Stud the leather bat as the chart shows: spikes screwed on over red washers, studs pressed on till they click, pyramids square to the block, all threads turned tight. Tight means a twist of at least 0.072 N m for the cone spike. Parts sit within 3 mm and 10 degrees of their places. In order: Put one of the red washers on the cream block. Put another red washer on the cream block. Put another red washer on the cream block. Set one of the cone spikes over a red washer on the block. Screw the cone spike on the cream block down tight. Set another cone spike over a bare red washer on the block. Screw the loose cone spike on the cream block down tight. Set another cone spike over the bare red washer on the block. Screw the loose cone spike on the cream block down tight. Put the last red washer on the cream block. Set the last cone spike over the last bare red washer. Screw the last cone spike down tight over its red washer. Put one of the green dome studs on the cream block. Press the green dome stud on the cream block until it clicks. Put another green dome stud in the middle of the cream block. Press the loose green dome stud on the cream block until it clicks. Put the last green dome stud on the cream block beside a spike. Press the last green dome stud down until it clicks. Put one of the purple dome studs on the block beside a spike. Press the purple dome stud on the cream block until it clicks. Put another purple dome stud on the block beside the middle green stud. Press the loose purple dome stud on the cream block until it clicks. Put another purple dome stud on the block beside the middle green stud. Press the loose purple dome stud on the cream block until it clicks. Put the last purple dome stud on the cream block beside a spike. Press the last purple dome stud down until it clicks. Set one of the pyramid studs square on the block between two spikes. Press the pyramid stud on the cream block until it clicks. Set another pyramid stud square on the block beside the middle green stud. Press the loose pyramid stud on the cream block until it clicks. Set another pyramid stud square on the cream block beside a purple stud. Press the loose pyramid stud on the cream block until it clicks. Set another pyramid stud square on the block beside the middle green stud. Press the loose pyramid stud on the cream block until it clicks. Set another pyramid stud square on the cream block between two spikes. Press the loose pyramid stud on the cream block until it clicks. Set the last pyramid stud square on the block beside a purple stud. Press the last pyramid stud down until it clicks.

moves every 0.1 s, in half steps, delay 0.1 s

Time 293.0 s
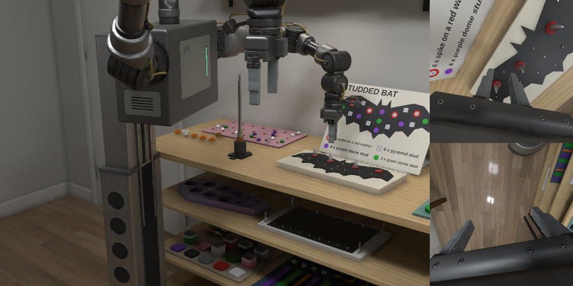C517 R524561525500600500538500592110e461488533 L601648736501600500467500406029e569557778

L431500587501466503497
L430500584500468500500
L430500586500468500500
L431500587500468500500
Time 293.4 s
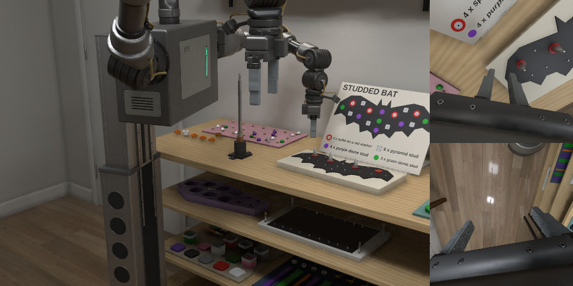C517 R524561525500600500538500592110e461488533 L586648754501600500491500400026e552557795

L431500587499466502500
L431500587499466502500
L431500589500468500500
L431500587500468500500e394500540
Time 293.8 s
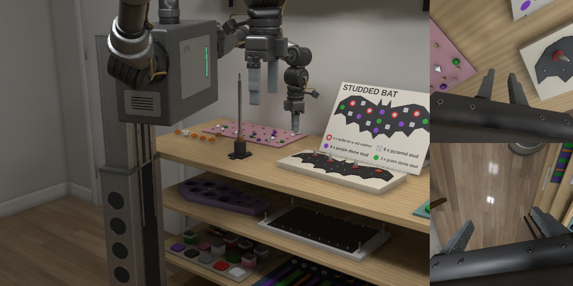C517 R524561525500600500538500592110e461488533 L573648770501600500512500401026e531556807

L430502586500468500497
L430504584500468500500
L432506585502468501500e410484521
L447524569502474501500e438484510
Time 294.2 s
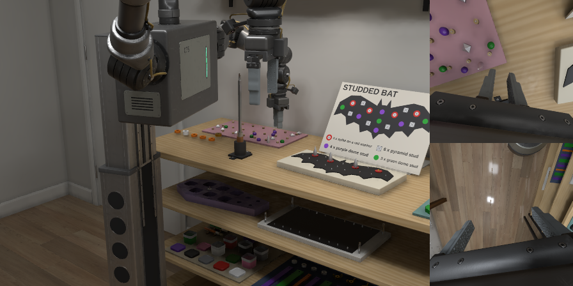C517 R523561525500600500538500592110e461488534 L557649791500600500538500407023e509555813

L461542549500482500500
L481544527500490500500
L494534509
L499520502
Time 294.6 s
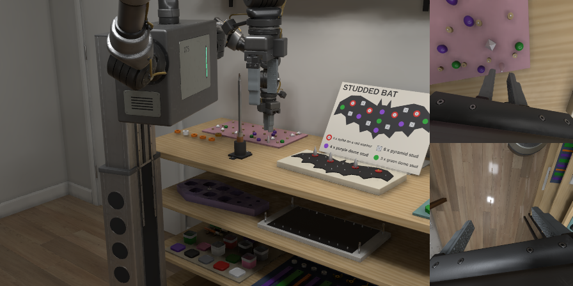C517 R524561525500600500538500592110e461488533 L554658795500600500544500410023e506554814

L500506500500500500500
hold
hold
L499506497
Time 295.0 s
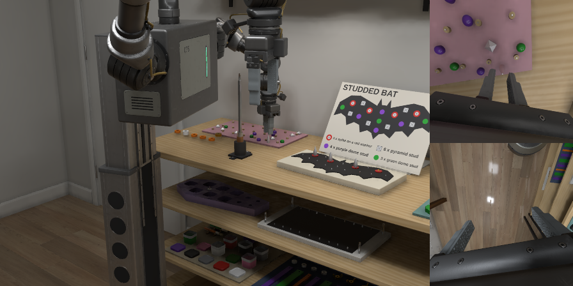C517 R523561524500600500538500592110e461488534 L553658796500600500544500410023e506554814

L499516497
L501524498
L499530497
L499530497
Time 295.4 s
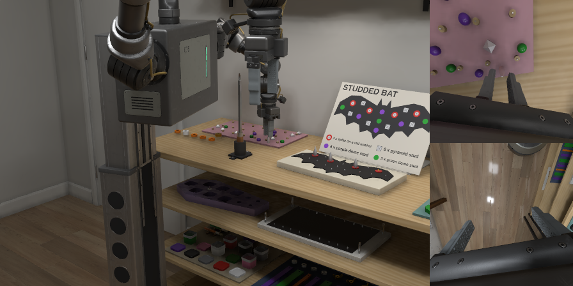C517 R524561525500600500538500592110e461488533 L553664795500600500544500410023e509555813

L501528498
L502520501
L500512500
L498506499
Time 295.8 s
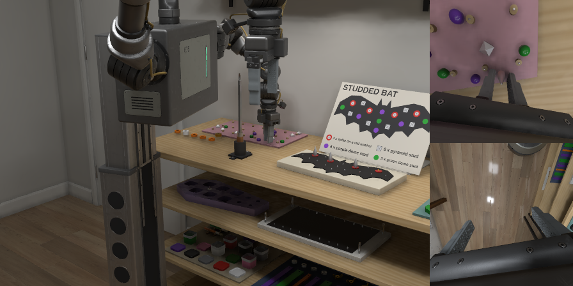C517 R524561525500600500538500592110e461488533 L553668795500600500544500410023e512556813

hold
hold
L500500500500500500477
hold
hold
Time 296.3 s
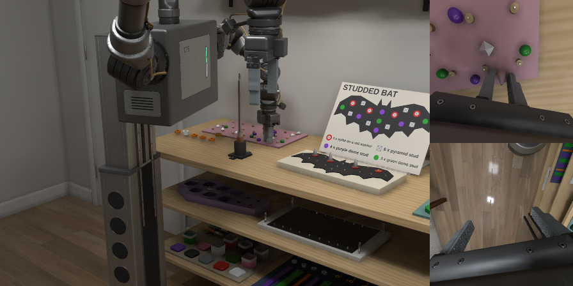C517 R524561525500600500538500592110e461488533 L553668795500600500544500410014e513556813

hold
hold
hold
L500484500e487506501
L500466500
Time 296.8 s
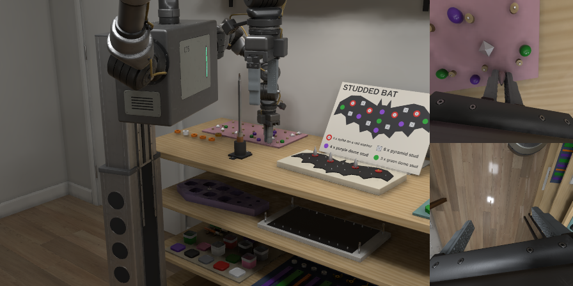C517 R524561525500600500538500592110e461488533 L553667795500600500544500410013e511556813

L501444498
L505426493500496500500
L520424471502488501500
L540436447501478503500
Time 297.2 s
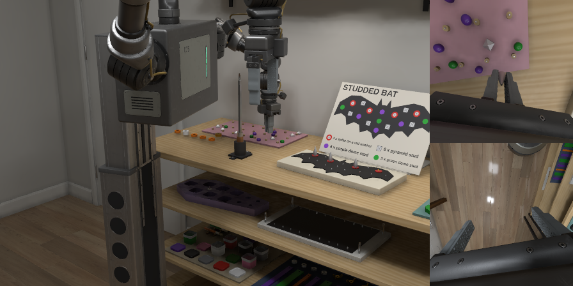C517 R523561525500600500538500592110e461488534 L555653793501600500547500412013e506554814

L559464426499470502500
L570488416499464502500
L572500410500462500500
L569500411500464500500
